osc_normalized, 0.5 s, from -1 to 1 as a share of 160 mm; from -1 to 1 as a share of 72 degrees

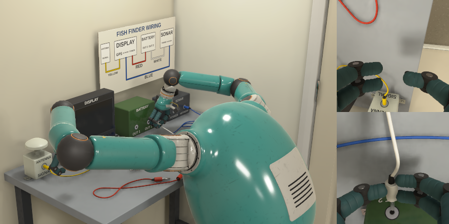R 565 -269 37, 24 10 -97, -4 99 9, 9, tips 0 -15 129, 12 11 131, -12 11 131. L 448 330 99, 19 -18 -96, 2 98 -18, 25, tips 0 21 130, 12 -21 131, -12 -20 130. Base. Camera -749 1293 869, 59 -73 -35, -78 -63 1

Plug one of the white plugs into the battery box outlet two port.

[0.026, -0.005, -0.006, 0.000, 0.000, 0.000, 1.00, 0.000, 0.000, 0.000, 0.000, 0.000, 0.000, 0.000, 0.000, 0.000, 0.000, 0.000, 0.000, 0.000, 0.000, 0.000, 0.61, 0.000, 0.000, 0.000, 0.000, 0.000, 0.000, 0.000, 0.000, 0.000, 0.000, 0.000, 0.000]
